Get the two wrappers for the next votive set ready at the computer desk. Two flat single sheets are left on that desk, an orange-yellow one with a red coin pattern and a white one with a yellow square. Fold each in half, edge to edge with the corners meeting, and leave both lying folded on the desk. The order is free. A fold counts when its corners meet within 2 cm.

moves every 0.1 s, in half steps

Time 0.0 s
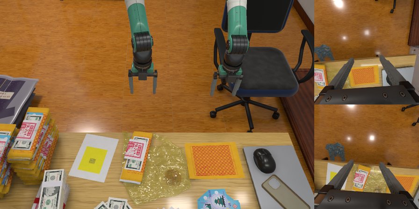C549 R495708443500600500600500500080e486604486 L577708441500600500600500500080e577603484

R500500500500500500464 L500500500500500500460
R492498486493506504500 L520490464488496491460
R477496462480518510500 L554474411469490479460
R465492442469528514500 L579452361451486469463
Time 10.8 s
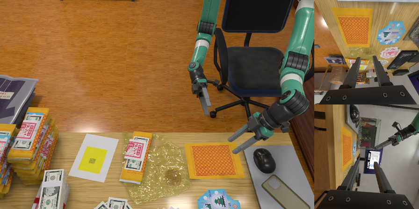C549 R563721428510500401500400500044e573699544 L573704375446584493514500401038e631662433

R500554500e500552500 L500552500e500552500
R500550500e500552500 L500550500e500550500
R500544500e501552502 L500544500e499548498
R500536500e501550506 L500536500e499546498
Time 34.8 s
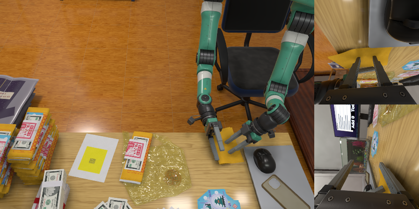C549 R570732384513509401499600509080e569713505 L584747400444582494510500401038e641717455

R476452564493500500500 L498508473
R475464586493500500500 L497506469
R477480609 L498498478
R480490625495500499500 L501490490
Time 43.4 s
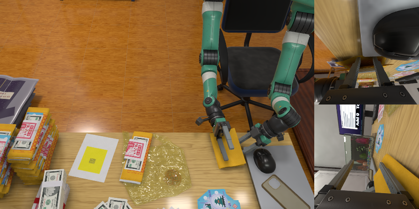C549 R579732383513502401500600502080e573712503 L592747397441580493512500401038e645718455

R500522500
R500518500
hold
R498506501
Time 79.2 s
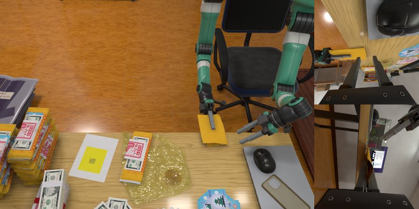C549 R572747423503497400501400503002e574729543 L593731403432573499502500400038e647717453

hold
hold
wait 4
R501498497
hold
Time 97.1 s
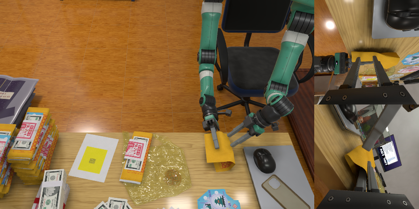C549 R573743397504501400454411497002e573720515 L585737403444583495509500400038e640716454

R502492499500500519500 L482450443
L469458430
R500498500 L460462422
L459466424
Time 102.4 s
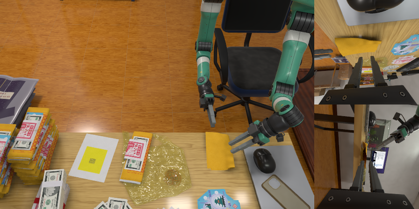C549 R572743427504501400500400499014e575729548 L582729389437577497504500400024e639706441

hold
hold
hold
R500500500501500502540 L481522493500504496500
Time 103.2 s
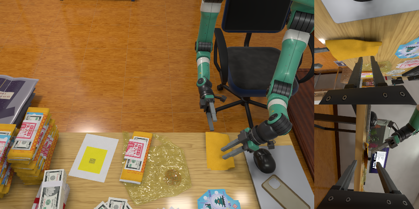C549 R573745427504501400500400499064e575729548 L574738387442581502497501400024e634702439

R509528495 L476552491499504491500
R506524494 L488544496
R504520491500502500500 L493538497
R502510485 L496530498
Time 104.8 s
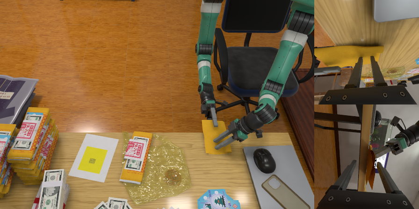C549 R574749423502500400500400500064e574729543 L572747405442582498502499400024e635715454

L505510558502498499500
L504510549502498499500
L503510540
hold
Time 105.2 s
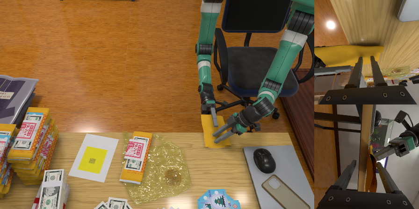C549 R574749423502500400500400500064e574729542 L572747412442582497503499400024e637719460

L501510518503500498500
hold
hold
L502510508
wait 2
R500500504
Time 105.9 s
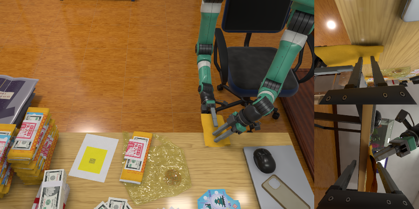C549 R574749423502500400500400500064e574729542 L572747413442582498504500400024e637719461

R501502506
hold
hold
hold
R499500503500500500460
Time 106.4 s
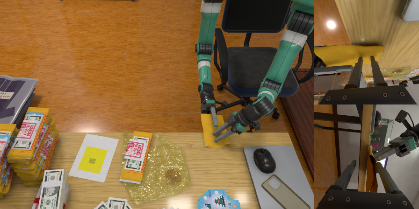C549 R574749423502500400500400500064e574729543 L572747413442582498504500400024e637719461

R499500503500500500460
R499500503500500500460
R502500503500500500460
R502500503500500500460
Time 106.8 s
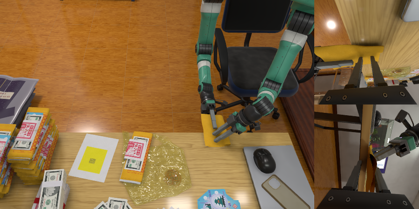C549 R574749423502500400500400500025e574729543 L572747413442582498504500400024e637719461

R502502503500500500469
hold
hold
hold
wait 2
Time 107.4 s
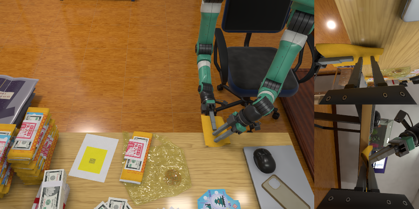C549 R574749423502499400500400501002e574729543 L572747413442582498504500400024e637719461

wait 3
L502508508
L505496504
L509482499
L525466487501500502500
R500502500 L540454473499500505500
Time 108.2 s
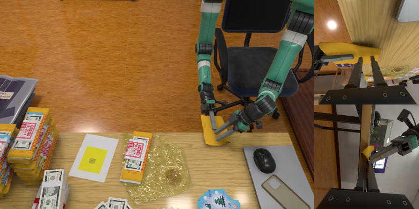C549 R574749424502499400500400501002e574729543 L574743412442581498504500400024e637719460

R500496500498500501500 L553452463500500507500
R500490500494500501500 L557452463501500509500
R500480500487502510500 L561456465500500512500
R499474498485502521500 L566462470500500512500
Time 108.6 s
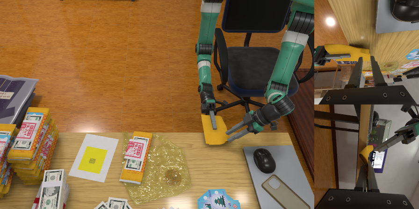C549 R574747423502495400503400505002e574729543 L584735406437578498504500400024e641717455

R500470500482504539500 L568466473499500514500
R498470501480506556500 L564468475501500513500
R498466501483508573500 L545478482
R500464500491512585500 L523488491
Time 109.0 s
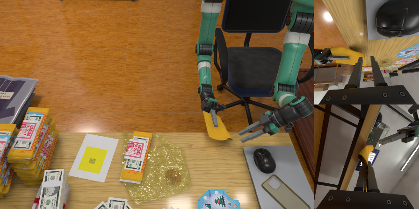C549 R574741423502485401536408515002e574728541 L594730402432573498504500400024e647717452

R500462500496514594500 L506498499
R500464500499516599500
R500468500499516603500
R500472500500518608500 L500500500498500501500
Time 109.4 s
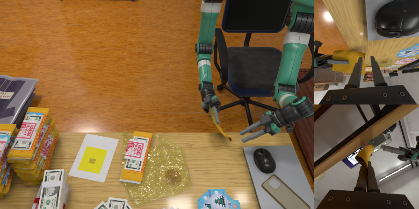C549 R574735423502484401582444511002e574729543 L595730402432573498504501400024e648717452

R498480501500518612500
R498486501499518615500
R500494500498518616500
R500500500499518615500
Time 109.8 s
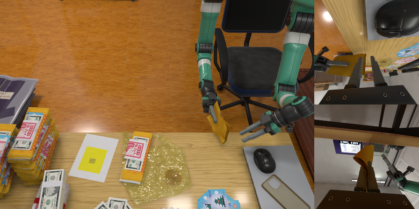C549 R574733424503484401600509501002e575729544 L595730402432573497504500400024e648717452

R500506500498518613500
R500512500500518612500
R500522500498518609500
R500526500499518606500
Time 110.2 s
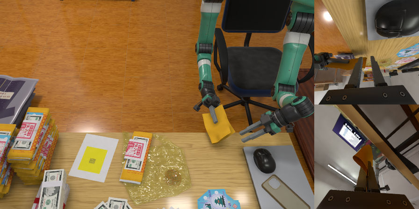C549 R574735424502484401573568491002e574729544 L595730402432573497504500400024e648717452

R500532500499518603500
R500534500502516599500
R500540500508512591500
R500544500514510578500
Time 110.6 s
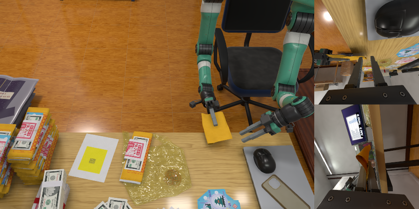C549 R574741423502487401523596487002e574728542 L595730402432573497504500400024e648717452

R500542500519506559500
R500538500519504540500
R500528500517500520500
R500518500512500509500
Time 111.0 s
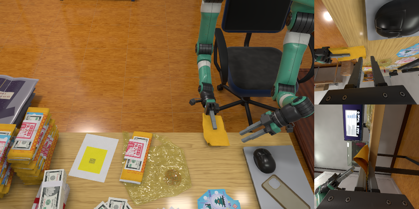C549 R574747423502497400500600497002e574729543 L595730402432573497504500400024e648717452

R500510500508500502500
R500504500
hold
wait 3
R499498498
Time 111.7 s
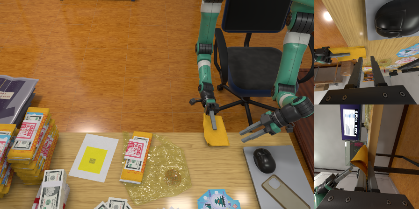C549 R574748424502500400500600500002e574729543 L595730402432573497504500400024e648717452

hold
hold
R499500498
hold
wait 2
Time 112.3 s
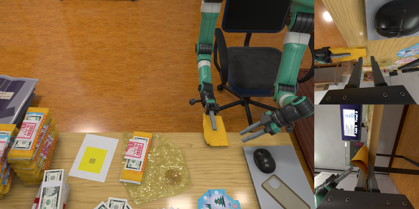C549 R574748423502500400500600500002e574729543 L595730402432573497504500400024e648717452

L476512510501500495500
L450524521501500490500
R500500500 L430534531501500486500
L426534533499500487500
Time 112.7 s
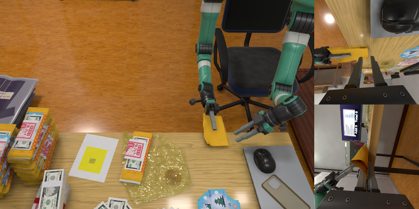C549 R574748423502500400500600500002e574729543 L588733405435576498504500400024e644717454

L438536533499500487500
L449538531500500488500
L458542528501500490500
L465542523500500493500
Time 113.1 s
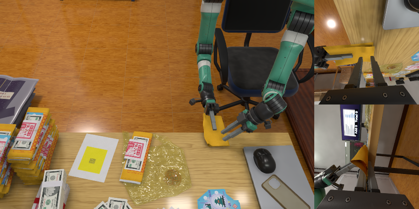C549 R574748423502500400500600500002e574729543 L578740410441581498504500400024e639718458

L477538516
L489534509
L498528504
L499524503
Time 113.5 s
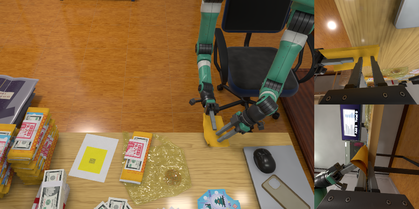C549 R574748423502500400500600500002e574729543 L575746412443582498503500400024e638719460

L500516500
hold
hold
hold
R500498500500500500540
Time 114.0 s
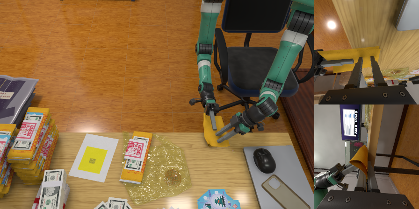C549 R574748423502500400500600500002e574729543 L575747412442581498503500400024e638720461

R500500500500500500540
R500500500500500500540
R500500500500500500540
R500500500500500500538
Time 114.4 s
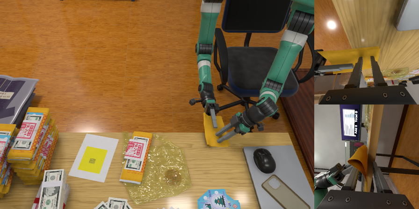C549 R574748423502500400500600500042e574729543 L575747412442581498503500400024e638720461

hold
hold
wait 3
L500510496
L498510489
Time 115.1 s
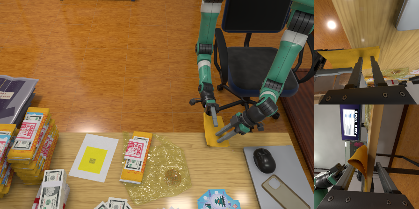C549 R574748423502500400500600500059e574729543 L575747412442581498503500400024e638720461

L498510478501500497500
L497510464
L499510452
L499510444
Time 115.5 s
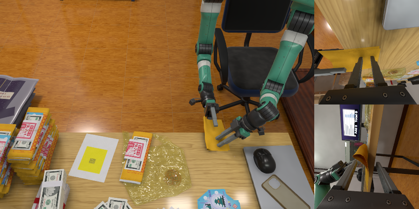C549 R574748423502500400500600500059e574729543 L574747406442582499503500400024e637717457

R501498506 L499510440500498496500
R500494516 L499510440
R501490525 L498510438
R500490528 L499510440
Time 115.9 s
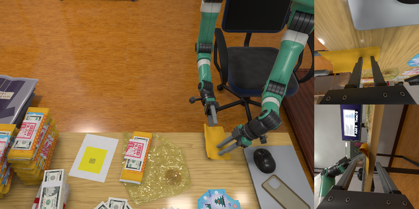C549 R574747426502500400500600500059e575729545 L574747396443582498503500400024e635712449

R501490529 L497510441
R501490529 L499510444
R501490525 L500510453
L501510462
